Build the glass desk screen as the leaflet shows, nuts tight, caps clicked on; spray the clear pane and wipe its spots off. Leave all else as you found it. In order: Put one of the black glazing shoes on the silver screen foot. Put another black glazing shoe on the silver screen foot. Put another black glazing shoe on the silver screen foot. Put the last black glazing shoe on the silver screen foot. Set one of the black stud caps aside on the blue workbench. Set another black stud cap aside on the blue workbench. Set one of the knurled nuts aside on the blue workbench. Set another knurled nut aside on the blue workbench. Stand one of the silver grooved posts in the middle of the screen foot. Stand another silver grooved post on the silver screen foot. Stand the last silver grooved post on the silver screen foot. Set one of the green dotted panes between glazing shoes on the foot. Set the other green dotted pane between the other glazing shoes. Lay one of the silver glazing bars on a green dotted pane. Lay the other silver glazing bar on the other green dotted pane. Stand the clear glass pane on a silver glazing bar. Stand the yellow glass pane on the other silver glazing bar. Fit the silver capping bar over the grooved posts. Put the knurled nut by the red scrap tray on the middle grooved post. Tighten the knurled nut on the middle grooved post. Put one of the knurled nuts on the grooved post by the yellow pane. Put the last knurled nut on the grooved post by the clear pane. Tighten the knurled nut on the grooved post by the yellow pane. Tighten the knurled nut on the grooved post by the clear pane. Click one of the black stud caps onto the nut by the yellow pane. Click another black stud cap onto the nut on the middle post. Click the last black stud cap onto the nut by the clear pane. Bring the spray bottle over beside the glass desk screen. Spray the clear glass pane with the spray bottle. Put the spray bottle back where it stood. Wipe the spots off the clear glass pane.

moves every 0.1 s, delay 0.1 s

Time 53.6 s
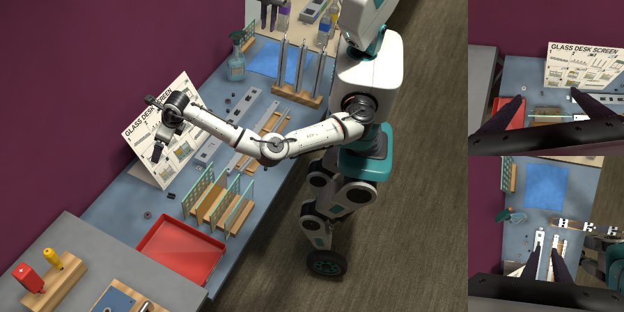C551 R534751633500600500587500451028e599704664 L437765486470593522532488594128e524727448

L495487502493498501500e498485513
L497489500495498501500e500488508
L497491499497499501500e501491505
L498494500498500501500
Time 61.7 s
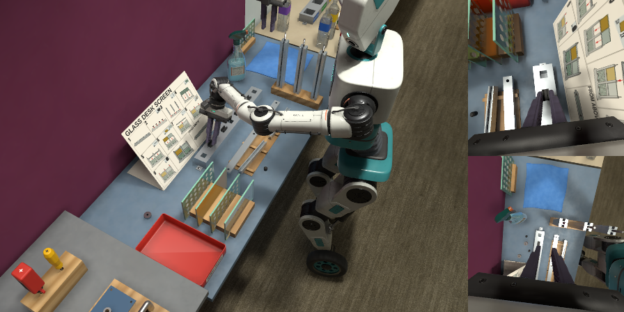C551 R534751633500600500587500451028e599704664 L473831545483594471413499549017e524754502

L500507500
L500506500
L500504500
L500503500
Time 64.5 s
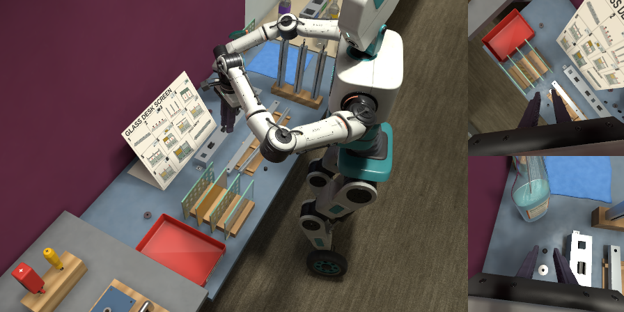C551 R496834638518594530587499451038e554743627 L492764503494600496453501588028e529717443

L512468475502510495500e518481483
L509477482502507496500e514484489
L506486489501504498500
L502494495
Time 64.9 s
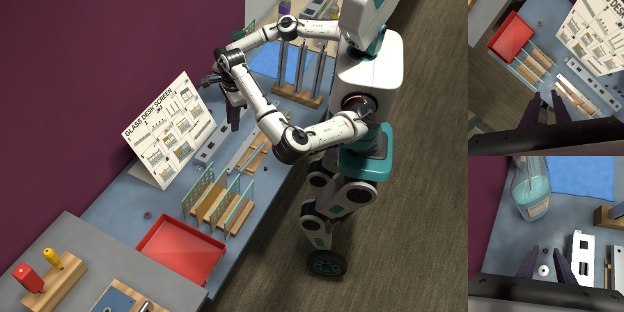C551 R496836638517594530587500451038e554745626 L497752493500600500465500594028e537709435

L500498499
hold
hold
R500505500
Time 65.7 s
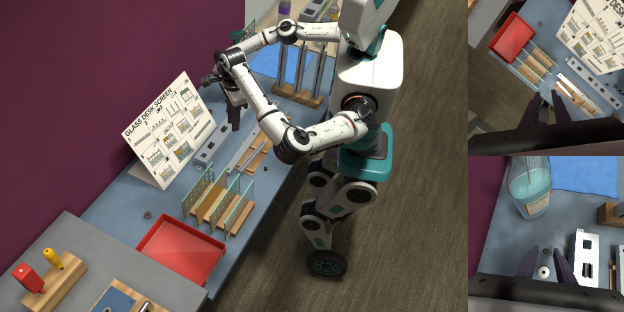C551 R496841638517594530587499451038e554748624 L497751492500600500465500594028e537709434

R500512500
R500506500
hold
hold
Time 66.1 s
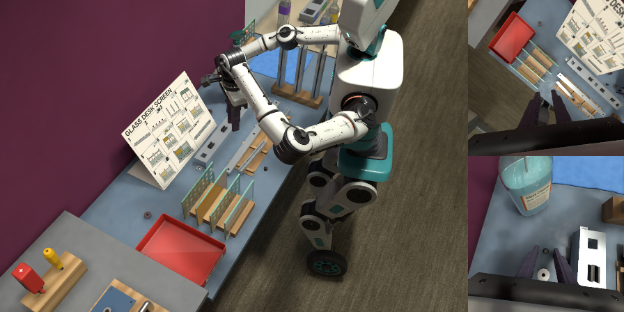C551 R496846638517594530587500451038e554752621 L497751492500600500465500594028e537709434

R500500500500500501462
hold
hold
hold
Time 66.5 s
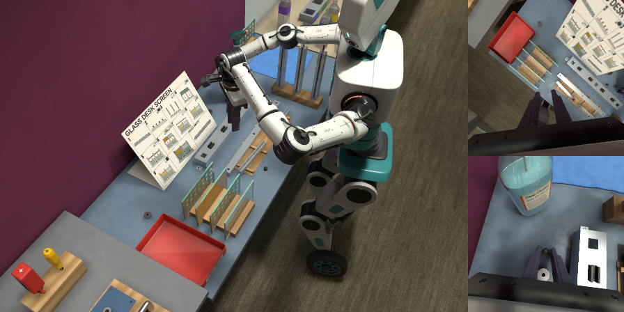C551 R496846638516594530587500451015e554752622 L497751492500600500465500594028e537709434

hold
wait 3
R499494500
R500486500
R501473498
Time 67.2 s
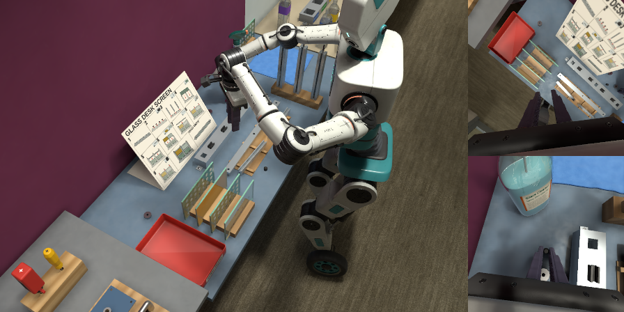C551 R496845638516594530587500451015e554751622 L497751492500600500465500594028e537709434

R503465494
R509468480
R517478464
R521489455
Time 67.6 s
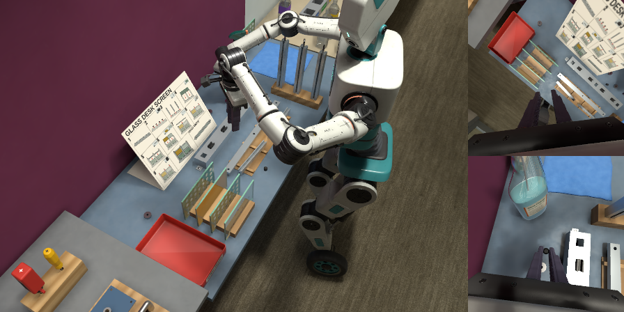C551 R499831631516594530587501451015e555738631 L497751492500600500465500594028e537709434

R522496453
R523500452
R524500452
R527500453e495494488 Le500500500
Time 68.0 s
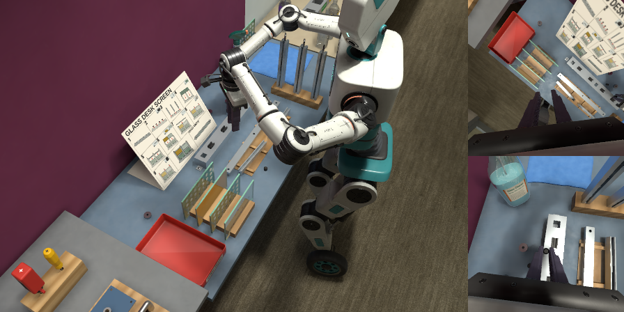C551 R507829614516594530587501451015e555736630 L497751492500600500465500594028e537709434

R529499456
R532500459
R535500461
R538500464
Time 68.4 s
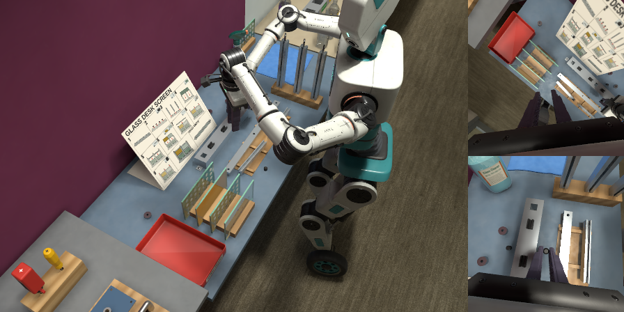C551 R522829592516594530587501451015e553733625 L497751492500600500465500594028e537709434

R541499467
R543499470
R545500472
R546500475
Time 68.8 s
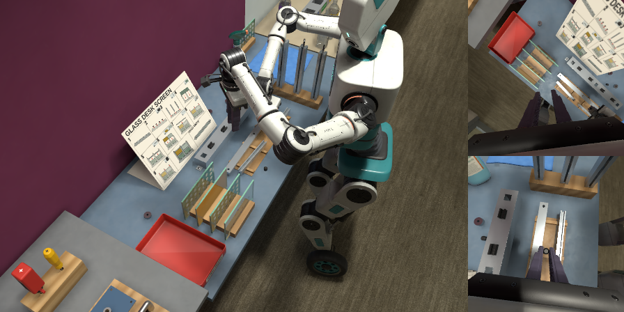C551 R538829579515594530587501451015e552733622 L497751492500600500465500594028e537709434

R547500476
R546504476
R543511478
R530523485e497517482
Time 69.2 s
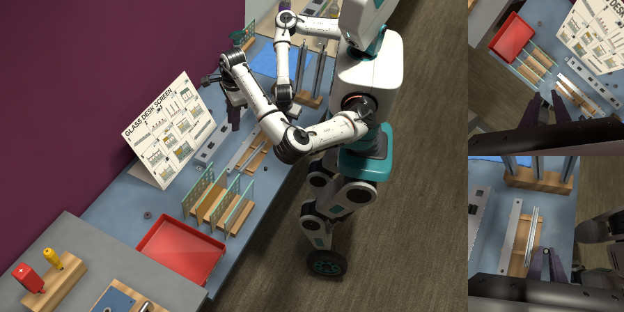C551 R558829568516594530587501451015e550735616 L497751492500600500465500594028e537709434

R515532492e499520486
R505528497e500516492
R501518500
R499508500
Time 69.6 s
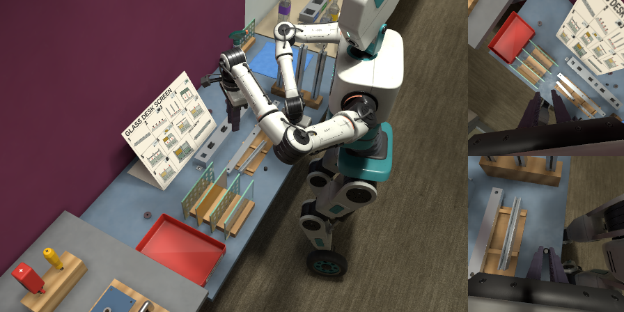C551 R566841564517594530587500451015e549743610 L497751492500600500465500594028e537709434

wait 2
R500500500
R500501500
R500503500
R500506500
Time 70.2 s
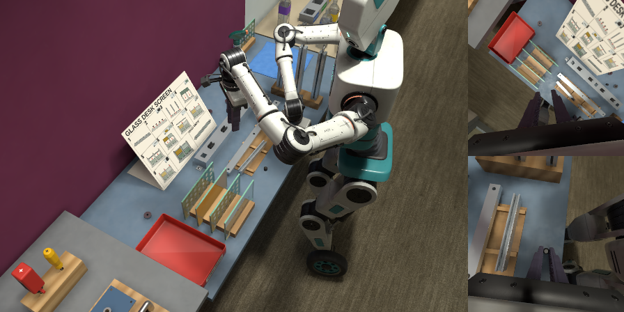C551 R566843564516594530587500451015e549744610 L497751492500600500465500594028e537709434

R500508500
R500507500
R500504500
hold
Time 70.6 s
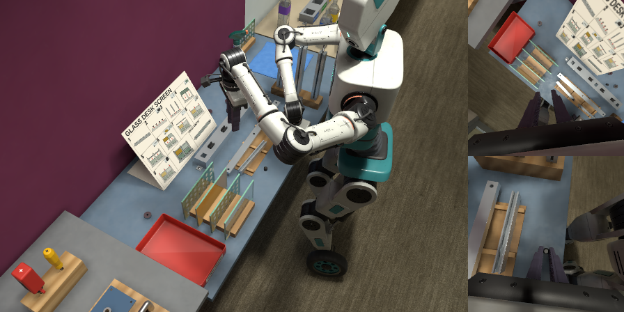C551 R566846564516594530587500451015e549745609 L497751492500600500465500594028e537709434

hold
R500501500500500499511
hold
hold
hold
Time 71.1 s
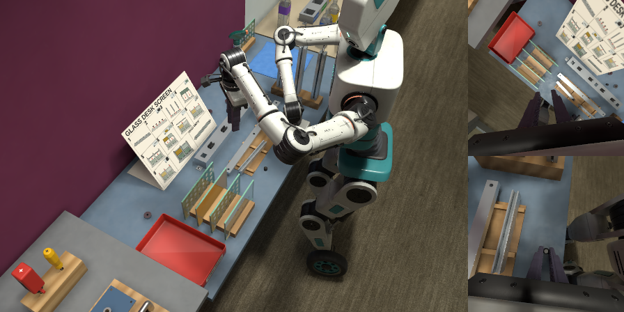C551 R566846564517594530587500451015e549746609 L497751492500600500465500594028e537709434

hold
hold
R500496500
R500491500
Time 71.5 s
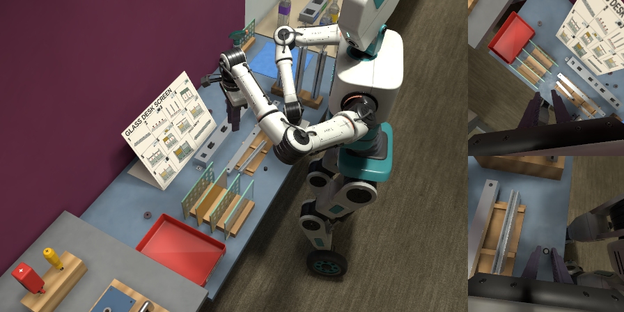C551 R566846564517594530587500451026e549746609 L497751492500600500465500594028e537709434

R499481500
R498468501500499500500
R491464506500495500500
R480471513500488500500
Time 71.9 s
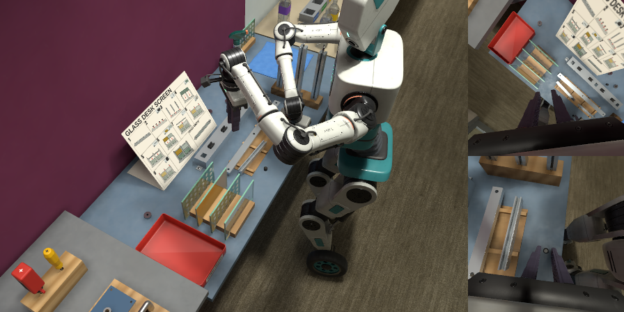C551 R565835564516594530588500452026e549738612 L497751492500600500465500594028e537709434

R472481518501484500512
R470489519501482500500
R469495519500482500500
R469497519500482500500
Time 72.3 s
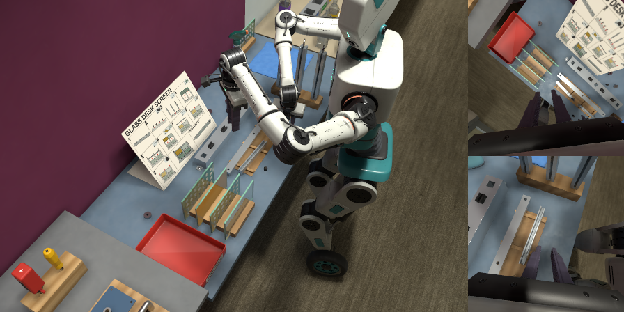C551 R555828571510594533596500472033e550732616 L497751492500600500465500594028e537709434

R469497519500482500500
R469497519500482500500
R469497519501482500500
R469497519501482500500
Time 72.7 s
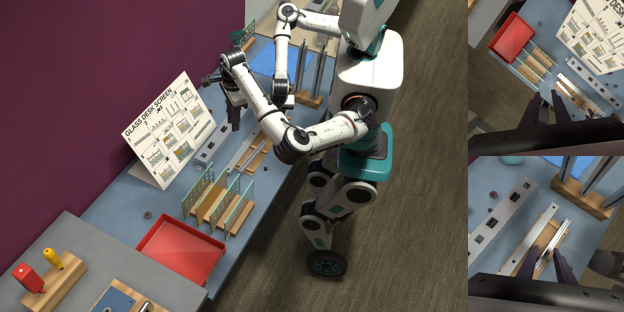C551 R540827580500594534600500502038e552728623 L497751492500600500465500594028e537709434

R469497518500482500500
R469497518500482501500
R469497518500482501500
R469497518500482500500
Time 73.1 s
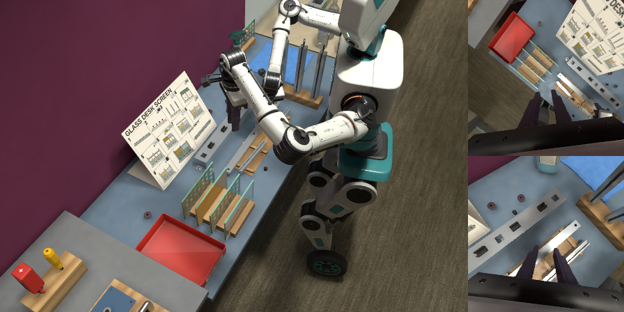C551 R528826587491594533597500526038e554726627 L497751492500600500465500594028e537709434

R469497518500481500500e506492510
R469497518500481500500
R469497517500482501500
R470497517500482501500
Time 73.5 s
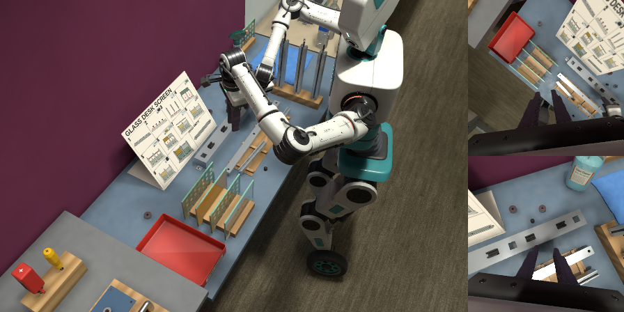C551 R514824595483594529585499552038e557723633 L497751492500600500465500594028e537709434

R470497518500482500500
R469497517500482500500
R469500517500482500500
R470503517500482500500
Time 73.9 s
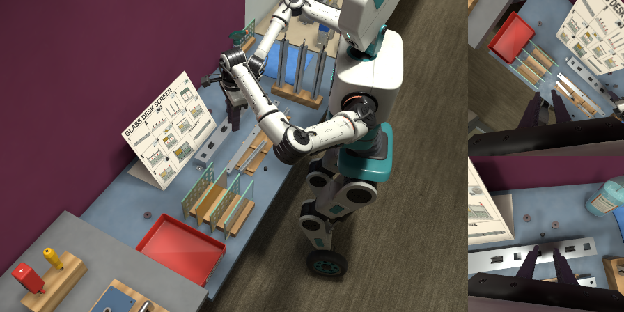C551 R499823604475594523566500575038e560723638 L497751492500600500465500594028e537709434

R475513514500485501500
R484527509500490501500
R492530505500494500500
R497523501
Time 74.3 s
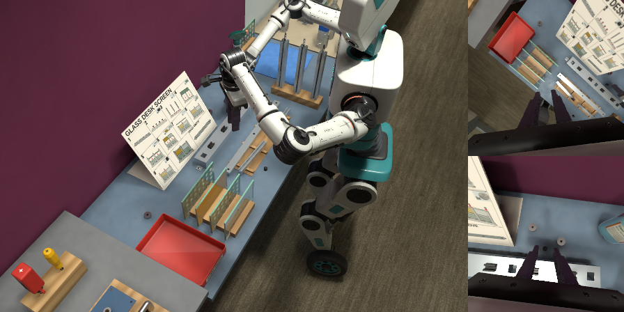C551 R490831609471594517550500586038e560730639 L497751492500600500465500594028e537709434

R500513500
hold
hold
hold
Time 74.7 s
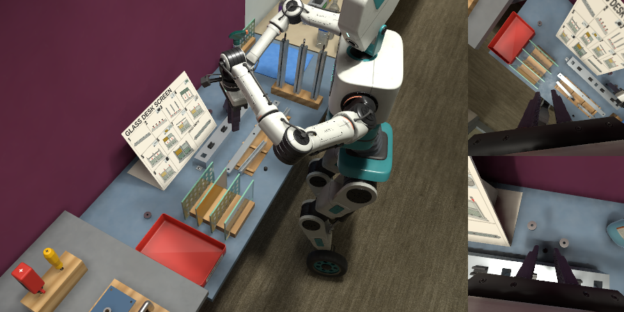C551 R490836609471594517549500587038e559733638 L497751492500600500465500594028e537709434

R500504500
R499510500
R500517500500500501500
R500521499
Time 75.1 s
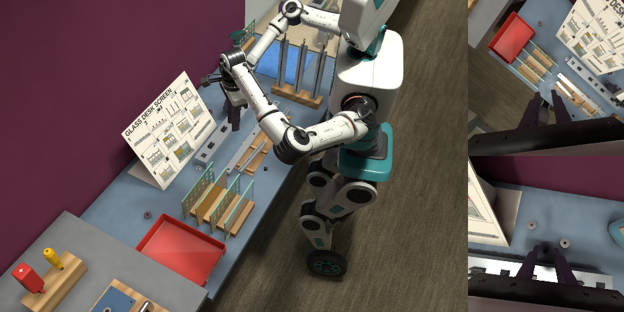C551 R490839609470594517549500587038e559734638 L497751492500600500465500594028e537709434

R500518499
R500512500
R500506500
hold
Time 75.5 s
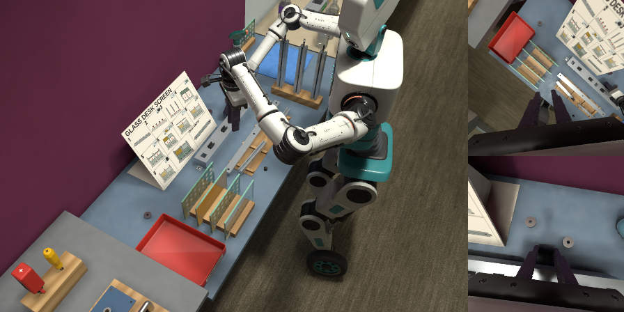C551 R490846609470594517549500587038e558739636 L497751492500600500465500594028e537709434

hold
R500500500500500500462
hold
hold
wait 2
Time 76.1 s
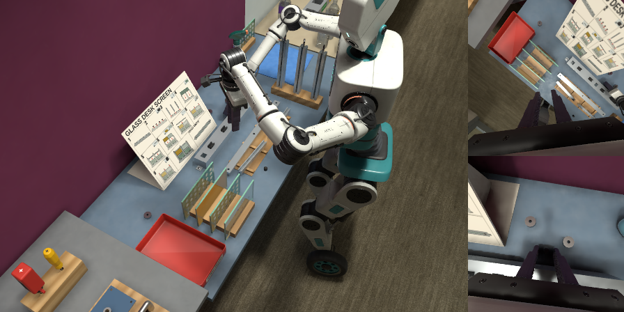C551 R490846609470594517549500587022e558739636 L497751492500600500465500594028e537709434

hold
hold
hold
R500495500
R500488500
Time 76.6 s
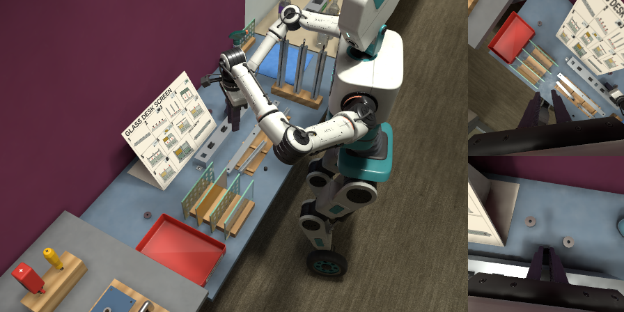C551 R490845609470594517549500587015e558739636 L497751492500600500465500594028e537709434

R500478500e501483503 Le500499500
R500470500
R500466500
R500468500
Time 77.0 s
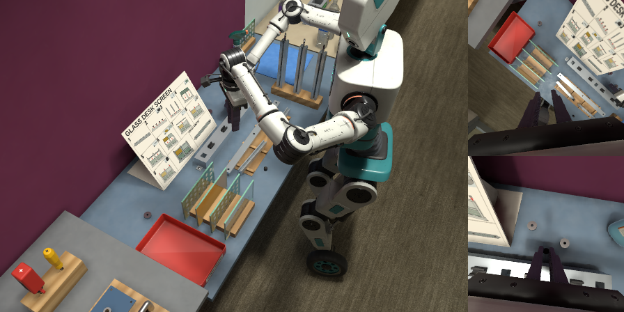C551 R490833609469594517549500587015e560730639 L497751492500600500465500594028e537708434

R500476500
R500486500
R500494500
R500498500
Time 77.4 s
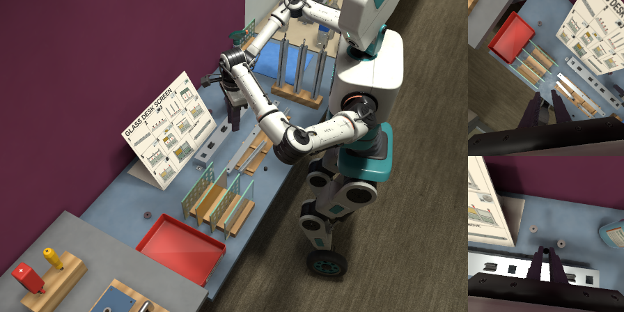C551 R490826609470594517549500587015e561726640 L497751492500600500465500594028e537709434

hold
hold
B499500501
B491500508
B477500520
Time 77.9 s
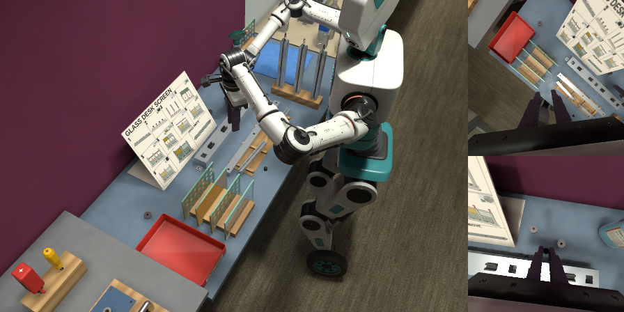C551 R490826608470594516548500588015e561726639 L499751491500600500464500593028e539708433

R501498498 B461499533
L504498497 B450498542
B446498546
R500500500 B449498545
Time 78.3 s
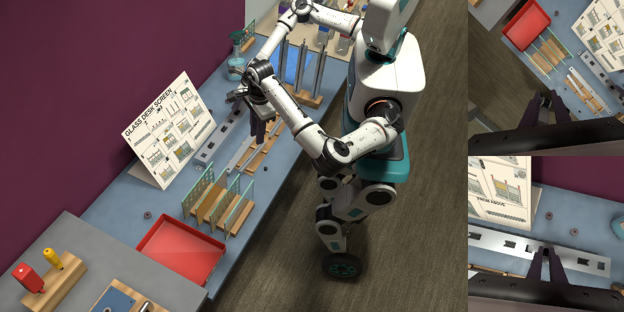C551 R502826588468594513538500593015e569726627 L525750472500600500454500589028e572709420

B457498538
B470499527
B486500513
R499502502 L496501502500500499500 B498500509
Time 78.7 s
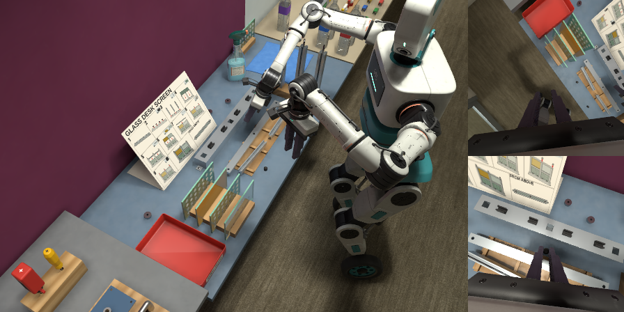C551 R512825574467594510530500595015e574726620 L545750462499600500446500584028e594709413

B502500516
L499501500 B501500521
B500500515
hold
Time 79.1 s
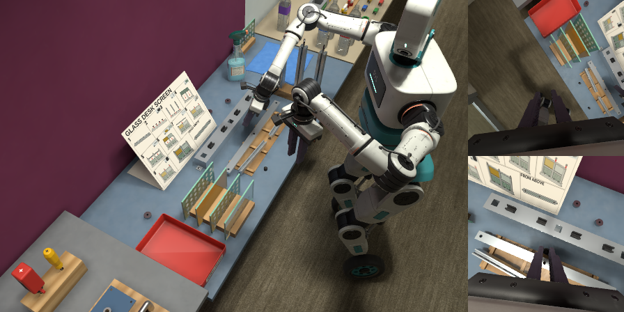C551 R510825567467594509525500597015e570726615 L547751456500600500442500582028e600709410

hold
hold
hold
hold
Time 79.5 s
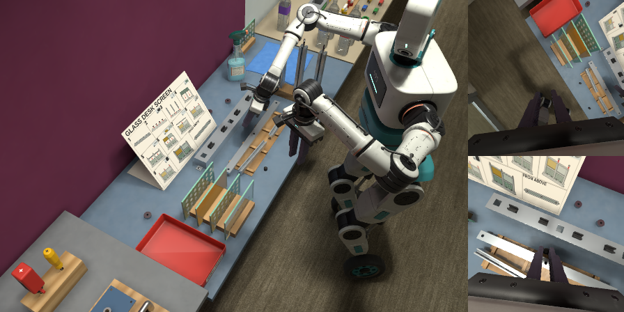C551 R509826568467594508525500597015e570726616 L547751457500600500442500582028e600709411

hold
R505500495500499500500
R511501489500498500500
R520502479500496500500
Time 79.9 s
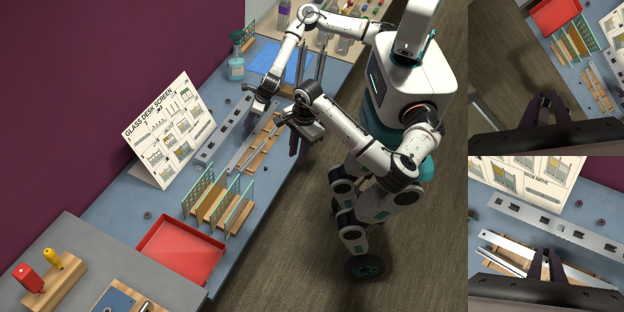C551 R511826566466594508524500597015e570726616 L547751457500600500442500582028e600709410

R529502470500494500500
R535502463500493500500
R538503460500492500500
R540503459500492499500
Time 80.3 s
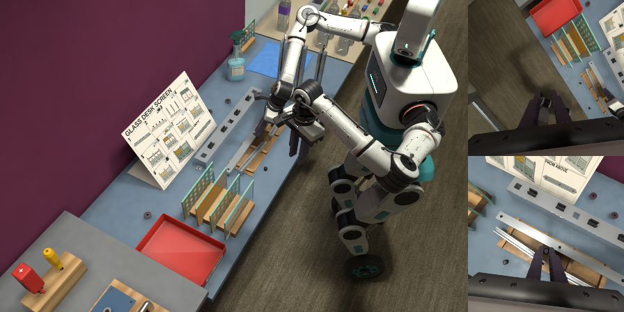C551 R526827550465594504513500599015e568725609 L547751457500600500442500582028e600709411

R540504460500492499500
R539507460500492500500
R537512463500493500500
R526523473500495500500
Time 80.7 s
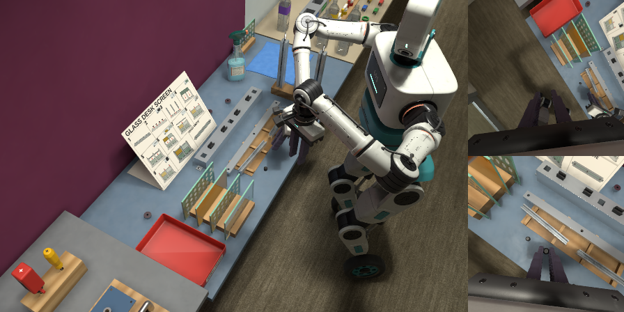C551 R543830533465594501502500600015e566728597 L547751457500600500442500582028e600709411

R514534485499497500500
R506531494499498499500e499518489
R501520499 Le500500500
R500508500
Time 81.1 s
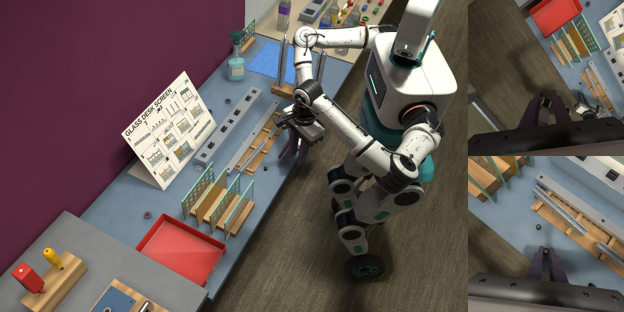C551 R547842529466594500499500600015e566735591 L547751457500600500442500582028e600709411

hold
hold
hold
R499503500
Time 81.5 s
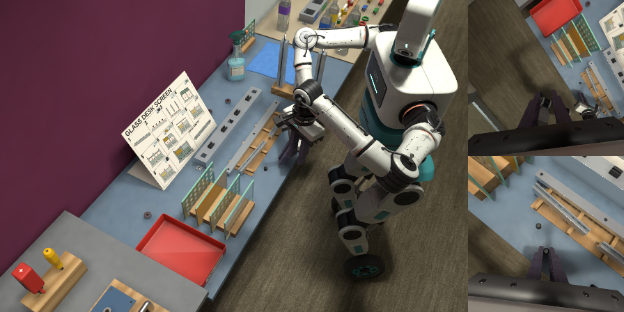C551 R547843529466594499499500600015e566735590 L547751457500600500442500582028e600709410

R499507500
R500508500500500501500
R500507500
hold
